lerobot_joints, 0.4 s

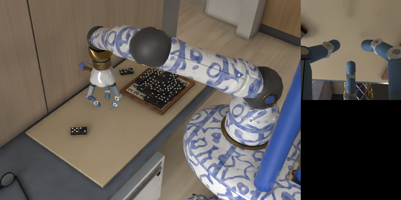R joints -50 62 -58 95 58 65 89, 529 107 73, -9 1 -100, -44 -90 3, 41, tips 0 -29 146, 24 14 146, -25 14 146. Torso joints 527. Base. Camera -147 835 995, 41 -61 -68, -80 -60 5
{"j1.pos": -49.9, "j2.pos": 61.7, "j3.pos": -58.3, "j4.pos": 94.7, "j5.pos": 57.8, "j6.pos": 64.6, "j7.pos": 88.7, "grip.pos": 29, "thumb_x.pos": 0.0, "thumb_y.pos": -29.0, "thumb_z.pos": 146.2, "index_x.pos": 24.4, "index_y.pos": 14.0, "index_z.pos": 146.1, "middle_x.pos": -25.0, "middle_y.pos": 14.5, "middle_z.pos": 146.1, "t1.pos": 526.8, "forward.pos": 0.0, "left.pos": 0.0, "turn_left.pos": 0.0}

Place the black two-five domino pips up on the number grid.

{"j1.pos": -57.3, "j2.pos": 67.7, "j3.pos": -58.6, "j4.pos": 85.8, "j5.pos": 62.7, "j6.pos": 64.4, "j7.pos": 116.0, "grip.pos": 29, "thumb_x.pos": 0.0, "thumb_y.pos": -29.5, "thumb_z.pos": 146.3, "index_x.pos": 25.3, "index_y.pos": 14.0, "index_z.pos": 147.0, "middle_x.pos": -24.8, "middle_y.pos": 14.5, "middle_z.pos": 147.0, "t1.pos": 527.2, "forward.pos": 0.0, "left.pos": 0.0, "turn_left.pos": 0.0}
